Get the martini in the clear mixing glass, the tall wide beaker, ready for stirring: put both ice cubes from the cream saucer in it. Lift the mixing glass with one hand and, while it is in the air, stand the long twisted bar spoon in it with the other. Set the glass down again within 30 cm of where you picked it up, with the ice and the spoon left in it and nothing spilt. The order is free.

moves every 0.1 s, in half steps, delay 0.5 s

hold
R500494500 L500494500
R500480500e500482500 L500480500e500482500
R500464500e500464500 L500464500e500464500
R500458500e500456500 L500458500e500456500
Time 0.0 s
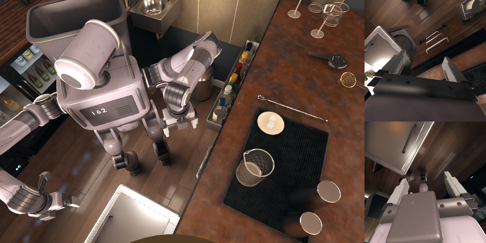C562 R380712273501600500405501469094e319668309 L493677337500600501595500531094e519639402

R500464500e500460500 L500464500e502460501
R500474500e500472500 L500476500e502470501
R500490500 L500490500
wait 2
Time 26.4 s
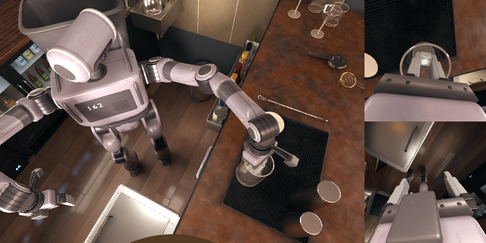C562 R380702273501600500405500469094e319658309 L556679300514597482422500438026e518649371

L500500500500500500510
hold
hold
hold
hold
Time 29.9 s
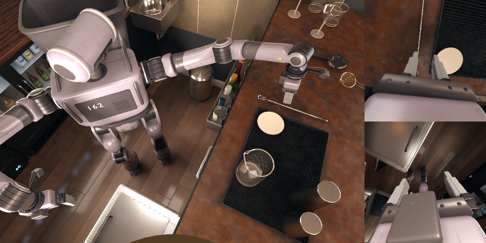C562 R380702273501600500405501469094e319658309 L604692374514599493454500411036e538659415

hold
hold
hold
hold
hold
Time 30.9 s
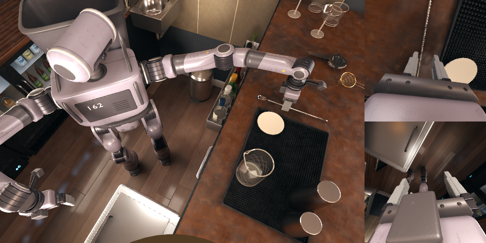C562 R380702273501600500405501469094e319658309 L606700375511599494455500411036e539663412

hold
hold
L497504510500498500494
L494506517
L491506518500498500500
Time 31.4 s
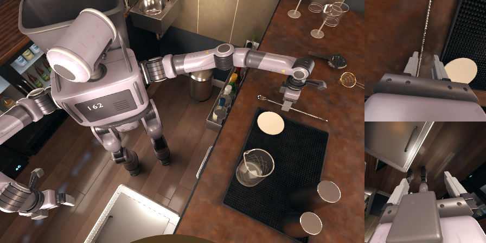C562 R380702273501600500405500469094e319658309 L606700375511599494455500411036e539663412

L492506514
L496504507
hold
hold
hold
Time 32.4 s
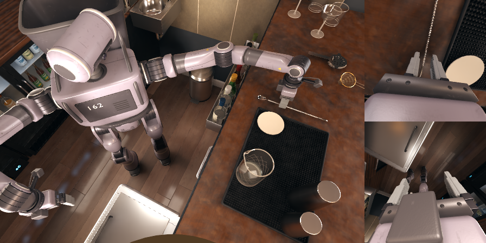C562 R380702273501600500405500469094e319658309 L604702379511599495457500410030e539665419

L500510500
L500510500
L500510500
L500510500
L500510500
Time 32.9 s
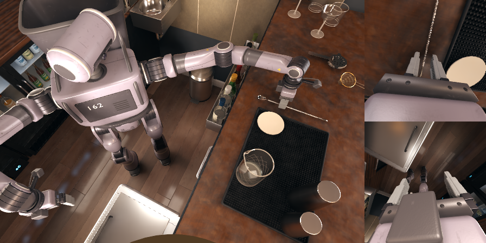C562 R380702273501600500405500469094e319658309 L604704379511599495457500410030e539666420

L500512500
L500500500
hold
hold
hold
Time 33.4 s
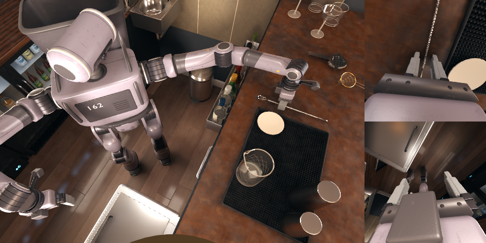C562 R380702273501600500405501469094e319658309 L604706379512599495457500410031e539667420

hold
hold
R500500500500500500460 L500500500500500500470
R500500500500500500460
R500500500500500500460
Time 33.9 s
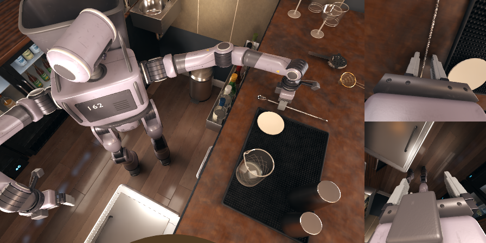C562 R380702273501600500405501469094e319658309 L604706379511599495457500410030e539667420

hold
hold
R500500500500500500467
hold
hold
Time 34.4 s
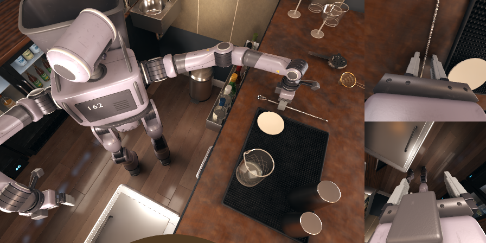C562 R380702273501600500405501469092e319658309 L604706379511599495457500410014e539667420

hold
hold
R506496502501504498500
R516488502503512495500
R528480505506522491500 L500488500
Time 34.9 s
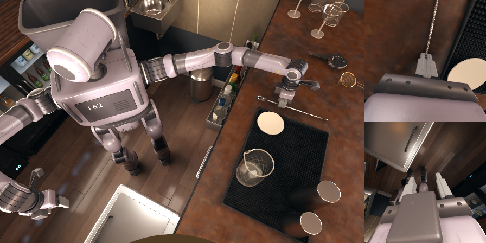C562 R380702273501600500405501469044e319658309 L604706379511599495457500410003e539667420

R540472506509532488500 L500462500
R546466508510538486500 L498432499499500496500
R550464507510542484500 L496408501497500487500
R552464507513542483500 L488398499494502484500
R552462507515542483500 L478396490490506483500
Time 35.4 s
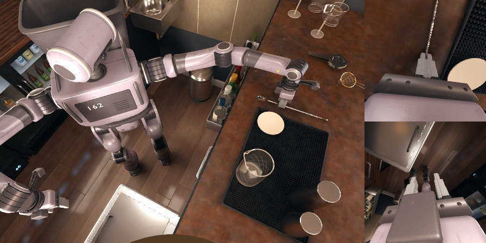C562 R383699273504600502403505478044e321657309 L604705379511599495457500410003e539667420

R552462507514542485500 L460404477488510484500
R552462507514542485500 L441418464481516485500
R552462507514542485500 L425436454476522488500
R552460507516540486500e520482503 L417448445475524491500
R552462507519540484500 L412454440475526493500
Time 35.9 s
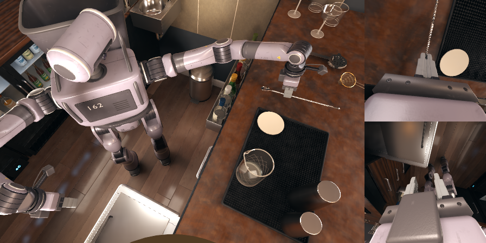C562 R399688275523597509405521522044e327654308 L600678377523596488455500411003e538661421

R552462505521540485500 L409456437473528493500
R550462505520540487500 L408460439472528495500
R552460507522538487500 L407464438473530499500
R552460507524538486500 L405466438473530501500
R552462507524538486500 L403468437472530503500
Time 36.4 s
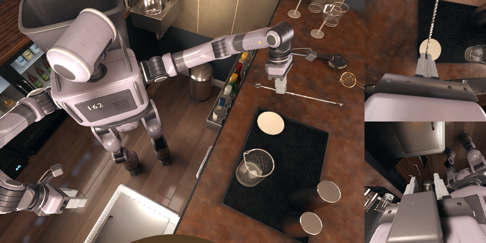C562 R412678277539591512422526557044e333650308 L582662365529589465439489422003e538663427

R552460507526536486500 L399472436471532507500
R550460507528534487500 L399476436473532509500
R550460507530532487500 L400478439474532512500
R552460505532532488500 L396482438476532512500
R552460507532532488500 L396486438478532515500
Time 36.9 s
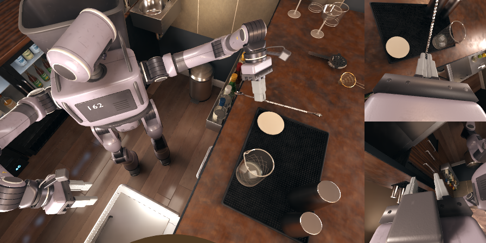C562 R428666279557581514455517588044e340648308 L553651346516574434419472449003e538665428

R552460507534530488500 L396492440479530517500
R550458507534528488500 L398496440481528518500e500490484
R550460505534528488500 L400500441485526519500e499484479
R550458505537528487500 L397502442487526519500e499484471
R550460507537528487500 L399506443489524518500e499484465
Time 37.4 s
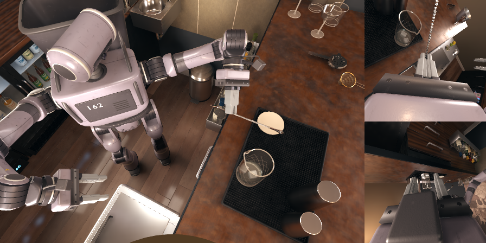C562 R440656281569570517482494598044e348646308 L528646331490559420412457479003e538665426

R550460507536526489500 L399510443491524518500e497482456
R548460504536524489500 L401512443493522521500e496482451
R548460504536524489500 L405514444494520521500
R542464505534522490500 L408516447495518519500
R534472505527518491500 L421514455495516517500
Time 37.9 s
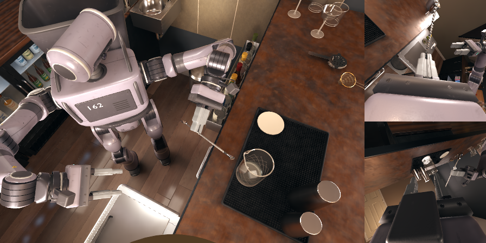C562 R456644282583554518507458591044e356644310 L497646314459542419420441509003e538660418

R524478502519512492500 L441510466498512514500
R514488502512508495500 L466506479500508508500
R506494500 L488502491
hold
L500500500
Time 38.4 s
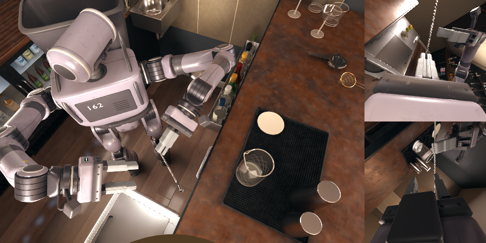C562 R466635283590541516518433572044e364643312 L474649302441531425433430525003e536657403

hold
R508506502
R524514502
R543522503
R557526504499500502500
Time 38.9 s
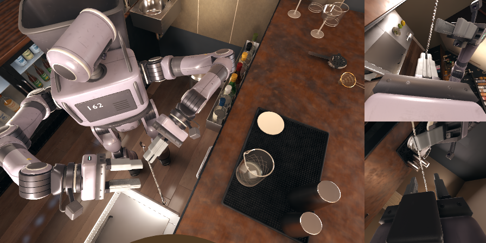C562 R468633283591538515519429568044e365643313 L470650299437528428436428527003e535656399

R555526504
R542520505
R524512502 L500500500
hold
hold
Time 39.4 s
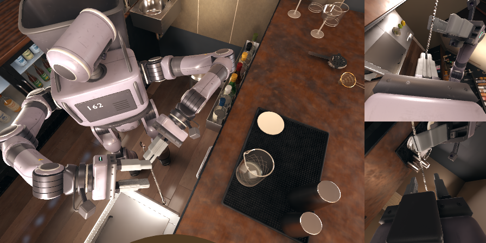C562 R477637284591539515519429568044e373645314 L470650299437528428436428527003e535656399

hold
R500500500502500501460
R500500500502500501460
R500500500500500500460
hold
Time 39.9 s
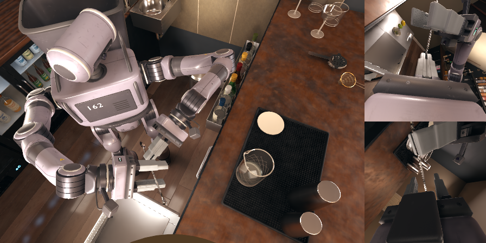C562 R483640284591539515519430568044e380647317 L470650299437528428436428527003e535656399

R500500500500500500466
hold
hold
hold
hold
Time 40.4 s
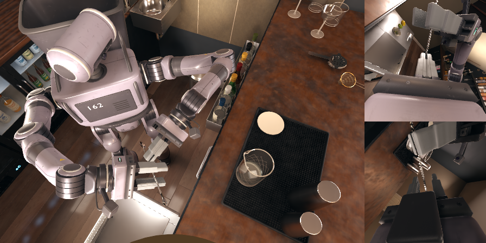C562 R483640284591539515519429568010e380647317 L470650299437528428436428527003e535656399

hold
L500500500500500500540
L500500500500500500540
L500500500500500500540
L500500500500500500540
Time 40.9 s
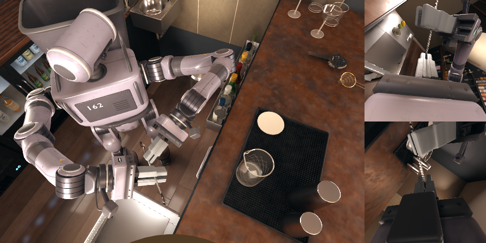C562 R483640284591539515519429568009e381647317 L470650299437528427436428527003e535656399

L500500500500500500540
L500500500500500500540
L500500500500500500540
L500500500500500500540
L500500500500500500540
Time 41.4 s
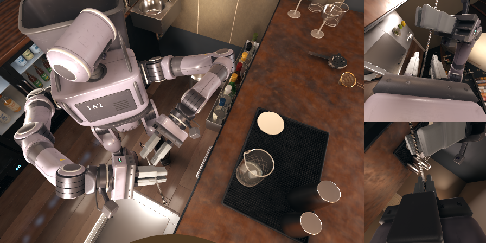C562 R483641284591539515519429568009e381647317 L470650299437528427436428527043e535656399

L500500500500500500513
hold
hold
hold
hold
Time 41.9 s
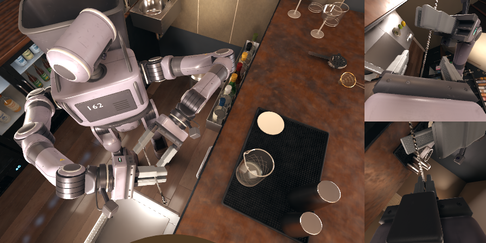C562 R483641284591539515519429568009e381647317 L470650299438528427436428527083e535656399

L506498508
L521490524
L541488540499498498500
L562496549496492493500
R499490504495500497500 L577510545493482486500
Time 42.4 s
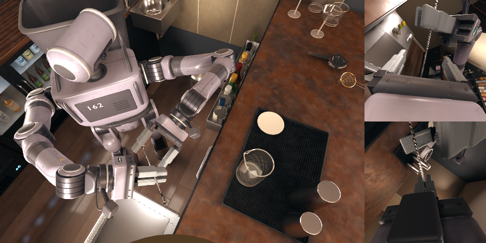C562 R483641284591539515519429568009e381647317 L470650299438528427436428527094e535656399

R495470511486498490500 L589530531492472477500
R487448519475496485500 L592546520489466470500
R482428528466496479500e445466496 L593550516488464468500
R479416534459496475500 L595550517490462466500
R478412536457496474500 L596550519492462467500
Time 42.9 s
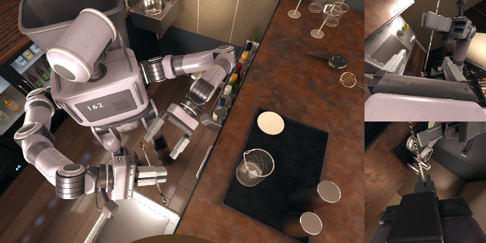C562 R483639285592538514518431570009e380647317 L486650310448530420428435523094e539662412

R478412536457498476500 L597550517494462467500
R481412534457500476500 L599550518496462466500
R479412534457502476500 L598550519497462464500
R479416534458504479500 L598548521499462465500
R482430528463502482500 L592546518500464467500
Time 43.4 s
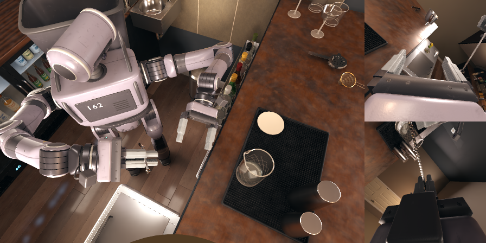C562 R478620293597523507504455589009e367639316 L509662314484531406409459502094e539673428

R489448520474502487500 L588544513501466471500
R493470511484502492500 L572538500502474478500
R497488505 L549524488502484486500
L523512483
R500500500 L509504490
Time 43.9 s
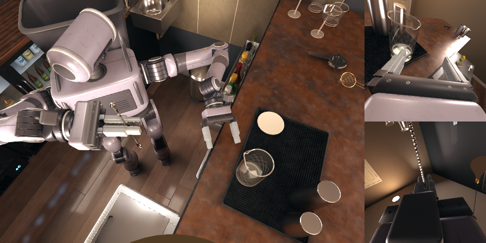C562 R473597302600504500501493600009e359632319 L536676320527527408406489469094e537681437

hold
L500500500
hold
L505500489
L514500469498498499500
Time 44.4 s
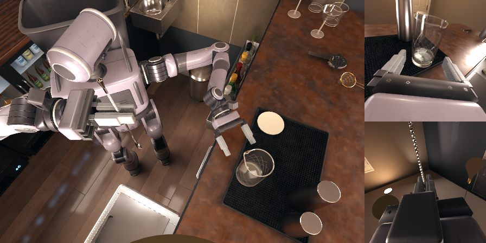C562 R471593303600501498502501600009e358631320 L547682318542524413410500457094e538680436

L520500454
R501500498 L521498450
L520498456
L518498463
L516500469
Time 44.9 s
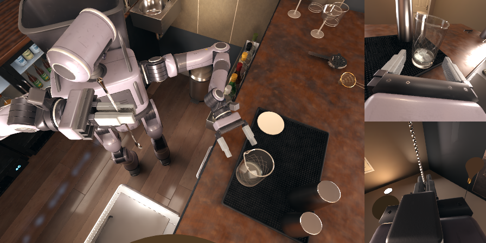C562 R472593304600501498502501600009e358631320 L549682315543524413410500456094e538679432

L514500471
L510500478
L505500489
hold
hold
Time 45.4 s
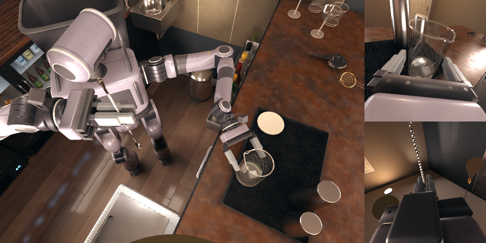C562 R472593303600501498502501600009e358631320 L554682303543524413410500456094e540675422

hold
hold
L499500502500500500476
hold
L500498500
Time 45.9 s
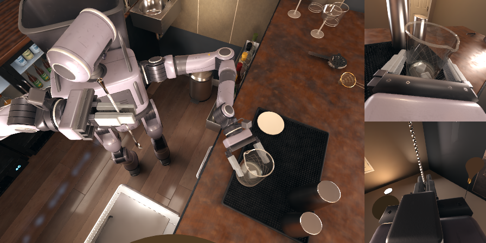C562 R472593303600501498502501600009e358631320 L556682300543524413410500456094e540674419

hold
hold
hold
hold
hold
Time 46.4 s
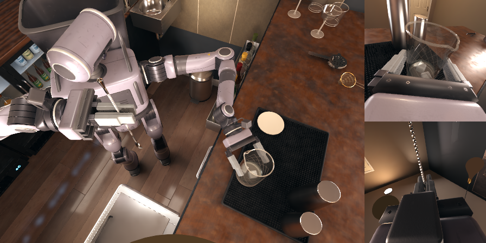C562 R472593303600501498502501600009e358631320 L556682300543524413410500456091e540674419

L500488500
L498464499
L480442499499504498500
L448438501499512498500
L423454503498518499500
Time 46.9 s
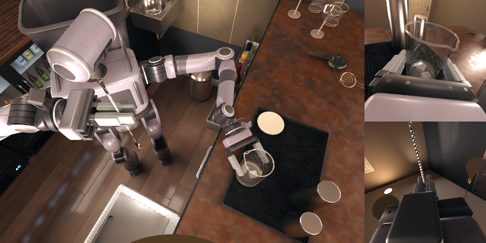C562 R472593303600501498502501600009e358631320 L556682300543524413410500456091e540674419

L409474501498520499500e499488504
L401490501498522499500e498488499
L399494500498522499500
L401496501498522499500
L400494503498522499500
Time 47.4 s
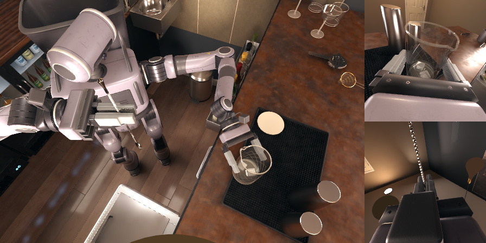C562 R472593303600501498502500600009e358631320 L546671300536525410407500463091e540672419

L400496503500522500500
L398494502500522500500
L400496503498524499500e494480474
L400494503498524499500e493474471
L400494503498522499500
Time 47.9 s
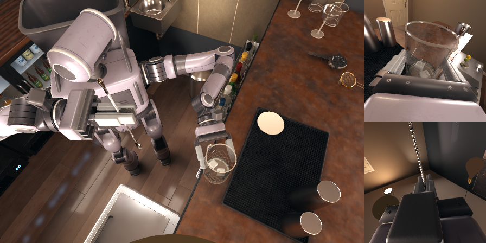C562 R472593303600501498502500600009e358631320 L516670301515524404401500485091e540669417

L400496503500522500500
L402496503500522500500
L404494504498522499500e487476455
L416496505498518499500e486478459
L439496505498514499500e489486470
